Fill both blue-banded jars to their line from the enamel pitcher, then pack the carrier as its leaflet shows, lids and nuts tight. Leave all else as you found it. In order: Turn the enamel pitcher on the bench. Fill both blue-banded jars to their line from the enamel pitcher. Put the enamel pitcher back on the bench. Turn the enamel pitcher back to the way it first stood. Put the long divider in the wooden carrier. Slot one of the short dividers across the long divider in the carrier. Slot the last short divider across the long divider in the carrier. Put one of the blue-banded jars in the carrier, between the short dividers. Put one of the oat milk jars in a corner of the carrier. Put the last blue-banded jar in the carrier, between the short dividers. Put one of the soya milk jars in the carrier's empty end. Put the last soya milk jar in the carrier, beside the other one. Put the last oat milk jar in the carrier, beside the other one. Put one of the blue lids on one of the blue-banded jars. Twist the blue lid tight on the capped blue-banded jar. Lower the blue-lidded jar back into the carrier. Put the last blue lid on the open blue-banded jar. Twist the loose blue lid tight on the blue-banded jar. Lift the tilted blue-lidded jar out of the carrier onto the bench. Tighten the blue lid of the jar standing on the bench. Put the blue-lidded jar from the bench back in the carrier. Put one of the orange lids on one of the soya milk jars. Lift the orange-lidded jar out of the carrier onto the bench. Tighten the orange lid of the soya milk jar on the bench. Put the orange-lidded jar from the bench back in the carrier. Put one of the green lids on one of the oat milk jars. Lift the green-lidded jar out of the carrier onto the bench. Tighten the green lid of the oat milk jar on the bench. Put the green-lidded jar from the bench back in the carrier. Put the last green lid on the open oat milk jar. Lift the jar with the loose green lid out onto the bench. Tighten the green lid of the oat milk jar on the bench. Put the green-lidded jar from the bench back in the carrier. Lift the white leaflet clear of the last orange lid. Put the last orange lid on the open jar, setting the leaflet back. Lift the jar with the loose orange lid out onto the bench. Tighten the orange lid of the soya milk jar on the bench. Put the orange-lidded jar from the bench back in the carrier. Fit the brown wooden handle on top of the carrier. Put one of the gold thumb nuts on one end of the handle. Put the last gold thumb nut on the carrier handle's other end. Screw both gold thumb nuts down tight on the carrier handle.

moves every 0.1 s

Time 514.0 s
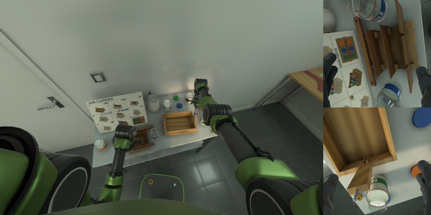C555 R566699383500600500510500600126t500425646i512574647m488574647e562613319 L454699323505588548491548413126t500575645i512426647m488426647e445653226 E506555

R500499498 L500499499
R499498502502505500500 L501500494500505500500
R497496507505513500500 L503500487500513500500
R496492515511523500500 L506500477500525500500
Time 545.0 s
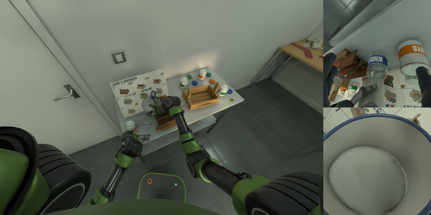C555 R482678380447551568529436571092t500446645i512554647m488556647e545649274 L463681324521583551405505530126t500575645i512426647m488426647e428646214 E506555

R501499498510500496500
R501499498509500497500
R501497498508500497500
R501496498508500498500
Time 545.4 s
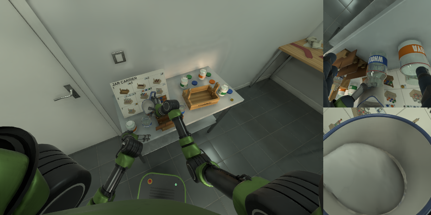C555 R482678381449546573526428564092t500445645i512554647m488556647e546650271 L463681324521583551405505530126t500575645i512426647m488426647e428646214 E506555

R501495498507500498500 L501499498
R501496498506501498500
R501496498505501498500
R501495498505500499500
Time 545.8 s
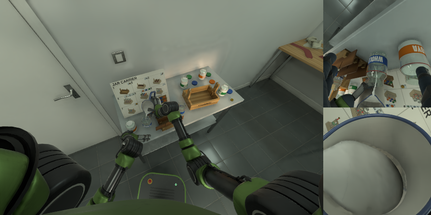C555 R482678381451542576525423559092t500445645i512554647m488556647e546651269 L463681324521583551405505530126t500575645i512426647m488426647e428646214 E506555

R501496498504500499500
R501496498504500499500
hold
R501496498
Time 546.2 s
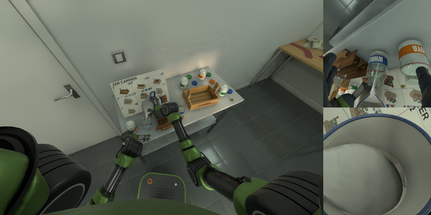C555 R482677381451540578524421556092t500445645i512554647m488555647e546651268 L463681324521583551405505530126t500575645i512426647m488426647e428646214 E506555

hold
hold
hold
hold
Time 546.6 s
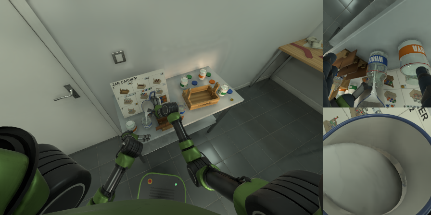C555 R482677381451540578524421556092t500445645i512554647m488555647e546651267 L463681324521583551405505530126t500575645i512426647m488426647e428646214 E506555

hold
hold
hold
R501497498502500499500
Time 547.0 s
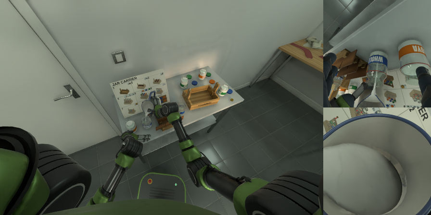C555 R482677381451540578524421556092t500445645i512554647m488555647e546651268 L463681324521583551405505530126t500575645i512426647m488426647e428646214 E506555

hold
R501497498503500499500
hold
hold
